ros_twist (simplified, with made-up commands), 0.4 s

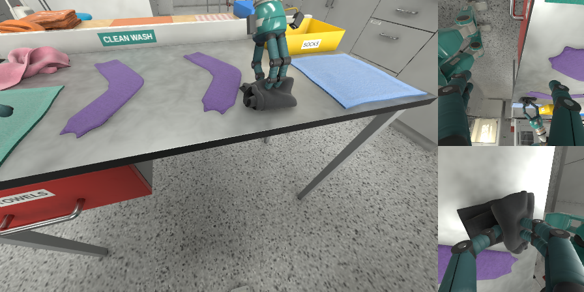R 506 -229 845, -40 -3 -92, -91 -6 40, 29, tips 0 -24 145, 12 23 146, -12 23 146. L 363 240 902, 0 -58 -81, 100 0 0, 126, tips 0 75 145, 12 -74 147, -12 -74 147. Base. Head -15 50. Camera 183 -20 1033, 62 -17 -77, -26 -97 0

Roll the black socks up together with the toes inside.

right_twist: {linear: {x: 0.032, y: 0.000, z: 0.020}, angular: {x: 0.02, y: -0.40, z: 0.00}}
right_gripper: {position: 0.024}
right_thumb: {thumb_x: 0.000, thumb_y: 0.012, thumb_z: -0.002}
right_index: {index_x: 0.000, index_y: -0.008, index_z: -0.001}
right_middle: {middle_x: 0.000, middle_y: -0.009, middle_z: -0.001}
left_twist: {linear: {x: 0.000, y: 0.000, z: 0.000}, angular: {x: 0.00, y: 0.00, z: 0.00}}
left_gripper: {position: 0.126}
left_thumb: {thumb_x: 0.000, thumb_y: 0.000, thumb_z: 0.000}
left_index: {index_x: 0.000, index_y: 0.000, index_z: 0.000}
left_middle: {middle_x: 0.000, middle_y: 0.000, middle_z: 0.000}
cmd_vel: {linear: {x: 0.000, y: 0.000}, angular: {z: 0.000}}
head: {pan: 0.00, tilt: 0.00}
